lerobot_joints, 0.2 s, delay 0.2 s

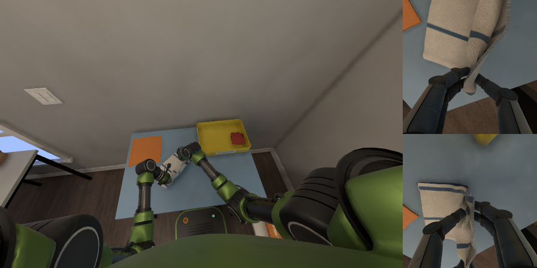R joints -31 5 87 17 -56 153, 476 46 907, -1 -1 -100, -60 -80 2, 4, tips 0 -13 146, 12 9 148, -12 8 147. L joints 2 -14 107 34 -108 61, 356 170 908, 10 0 -99, -53 -85 -6, 3, tips 0 14 146, 12 -7 147, -12 -6 148. Torso joints 785. Base. Head -8 56. Camera 103 -9 1779, 55 -8 -83, -14 -99 0
{"right_j1.pos": -30.9, "right_j2.pos": 5.0, "right_j3.pos": 87.0, "right_j4.pos": 16.8, "right_j5.pos": -56.4, "right_j6.pos": 152.9, "right_grip.pos": 3, "right_thumb_x.pos": 0.0, "right_thumb_y.pos": -12.8, "right_thumb_z.pos": 146.1, "right_index_x.pos": 11.5, "right_index_y.pos": 8.7, "right_index_z.pos": 147.6, "right_middle_x.pos": -11.5, "right_middle_y.pos": 7.9, "right_middle_z.pos": 147.2, "left_j1.pos": 1.7, "left_j2.pos": -14.2, "left_j3.pos": 107.2, "left_j4.pos": 34.4, "left_j5.pos": -108.4, "left_j6.pos": 61.2, "left_grip.pos": 2, "left_thumb_x.pos": 0.0, "left_thumb_y.pos": 13.9, "left_thumb_z.pos": 146.1, "left_index_x.pos": 11.5, "left_index_y.pos": -6.5, "left_index_z.pos": 147.1, "left_middle_x.pos": -11.5, "left_middle_y.pos": -6.1, "left_middle_z.pos": 148.0, "t1.pos": 785.4, "forward.pos": 0.0, "left.pos": 0.0, "turn_left.pos": 0.0, "pan.pos": -7.9, "tilt.pos": 56.0}

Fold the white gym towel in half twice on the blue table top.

{"right_j1.pos": -33.0, "right_j2.pos": 26.0, "right_j3.pos": 69.7, "right_j4.pos": 10.6, "right_j5.pos": -79.4, "right_j6.pos": 159.6, "right_grip.pos": 0, "right_thumb_x.pos": 0.0, "right_thumb_y.pos": 3.0, "right_thumb_z.pos": 139.2, "right_index_x.pos": 11.5, "right_index_y.pos": -4.2, "right_index_z.pos": 141.9, "right_middle_x.pos": -11.5, "right_middle_y.pos": -4.6, "right_middle_z.pos": 141.8, "left_j1.pos": 7.4, "left_j2.pos": -16.7, "left_j3.pos": 119.0, "left_j4.pos": 33.9, "left_j5.pos": -107.4, "left_j6.pos": 53.5, "left_grip.pos": 0, "left_thumb_x.pos": 0.0, "left_thumb_y.pos": -1.4, "left_thumb_z.pos": 139.7, "left_index_x.pos": 11.5, "left_index_y.pos": 5.4, "left_index_z.pos": 141.8, "left_middle_x.pos": -11.5, "left_middle_y.pos": 7.3, "left_middle_z.pos": 141.9, "t1.pos": 785.4, "forward.pos": 0.1, "left.pos": -0.1, "turn_left.pos": 0.0, "pan.pos": -8.0, "tilt.pos": 56.0}
